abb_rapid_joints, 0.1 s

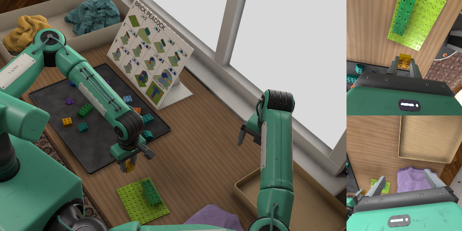R joints 105 57 -88 85 -83 105 -151, 624 -417 278, -1 0 -100, 0 -100 0, 110. L joints 98 10 -103 109 94 -76 -6, 438 -62 90, 0 0 -100, -97 24 0, 31. Torso joints 526. Camera -204 -578 1225, 60 34 -73, 58 -81 10
T_ROB_R: MoveAbsJ [104.5,56.7,-88.0,85.0,-83.1,104.8,-150.6], vmax, fine, tool0;
T_ROB_R: g_MoveTo 110.0;
T_ROB_L: MoveAbsJ [98.3,9.7,-103.1,109.3,93.6,-76.4,-5.6], vmax, fine, tool0;
T_ROB_L: g_MoveTo 30.7;
Set_torso [526.2];

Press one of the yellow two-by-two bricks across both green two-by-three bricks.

T_ROB_L: MoveAbsJ [96.9,2.5,-101.3,102.6,94.1,-77.3,-11.3], vmax, fine, tool0;
T_ROB_L: g_MoveTo 0.3;
